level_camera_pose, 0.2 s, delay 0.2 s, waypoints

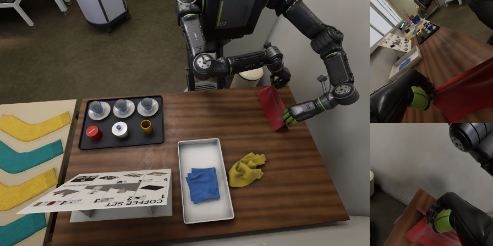R 480 701 590, 1 100 0, 100 -1 6, 0, tips 16 42 123, 22 56 125, 4 52 124, -13 50 122, -28 51 109. L 491 699 375, 0 100 1, 99 0 12, 0, tips 15 -42 123, 22 -54 125, 4 -52 124, -12 -49 122, -27 -51 110. Base. Camera 802, 1 90 44, 100 -1 0
R620675398501600500600499506000t500500500i500500500m500500500r500500500l500500500 L623675344500600501599500512000t500500500i500500500m500500500r500500500l500500500 B500500500

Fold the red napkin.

R620671397504600501600496506000t501515494i498490496m500497499r500501500l500501500 L623671344500600501599499513000t502485494i498509497m500502498l500499500 B501499500
